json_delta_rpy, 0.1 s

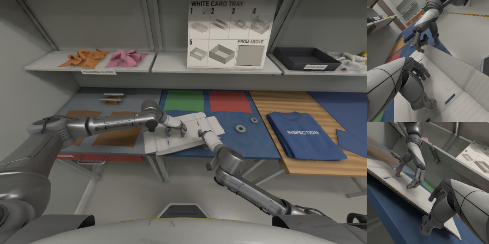R 490 -102 40, 43 18 -89, 81 35 46, 27, tips 15 20 122, 16 81 124, 6 47 80, -11 43 72. L 536 47 32, 0 0 -100, -9 100 0, 62, tips 12 -12 134, 25 -89 135, 6 -90 135, -11 -90 131. Base. Head 0 50. Camera 131 0 638, 64 0 -77, 0 -100 0

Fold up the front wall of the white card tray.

{"left": {"position": {"x": 0.8, "y": -1.0, "z": 0.4}, "rotation": {"roll": 0.0, "pitch": 0.1, "yaw": 0.5}, "grip": 0.63, "thumb": {"thumb_x": -0.1, "thumb_y": 3.3, "thumb_z": 0.0}, "index": {"index_x": 0.1, "index_y": -4.5, "index_z": 0.0}, "middle": {"middle_x": 0.0, "middle_y": -2.8, "middle_z": 0.0}, "ring": {"ring_x": 0.0, "ring_y": -3.2, "ring_z": 0.0}}}
